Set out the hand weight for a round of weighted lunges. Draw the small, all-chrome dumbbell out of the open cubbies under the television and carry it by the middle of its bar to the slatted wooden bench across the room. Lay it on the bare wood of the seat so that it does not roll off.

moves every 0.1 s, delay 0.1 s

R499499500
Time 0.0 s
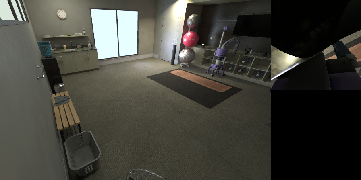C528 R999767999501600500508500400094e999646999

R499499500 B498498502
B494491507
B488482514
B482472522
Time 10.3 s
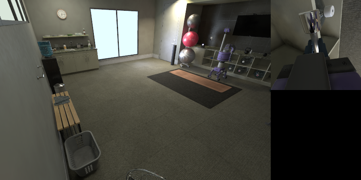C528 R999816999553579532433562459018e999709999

R473486485501502500500
R481490489
R488493493500501500500
R494495497
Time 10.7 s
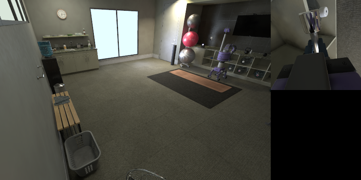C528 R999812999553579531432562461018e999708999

hold
hold
R499496500501500499500
hold
hold
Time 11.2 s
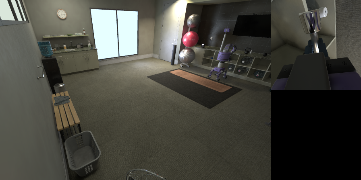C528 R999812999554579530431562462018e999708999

hold
hold
R498496499
R498495498
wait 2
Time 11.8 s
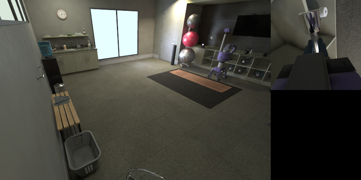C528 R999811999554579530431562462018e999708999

hold
R499496500 B498499498
B494496492
B488492484
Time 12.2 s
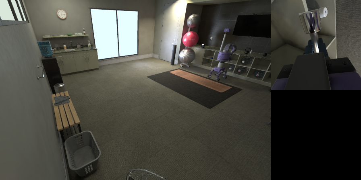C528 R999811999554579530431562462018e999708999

B481488476
B473484467
B467480459
B458477449
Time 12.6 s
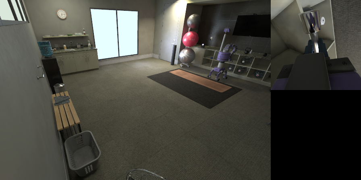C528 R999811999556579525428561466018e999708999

B453472445
B451470440
B449470436
B445469433
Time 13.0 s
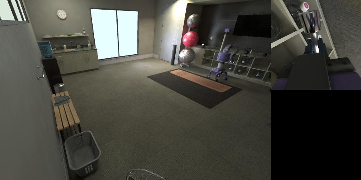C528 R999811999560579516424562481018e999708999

B440467432
B438467427
B438467423
B438466421
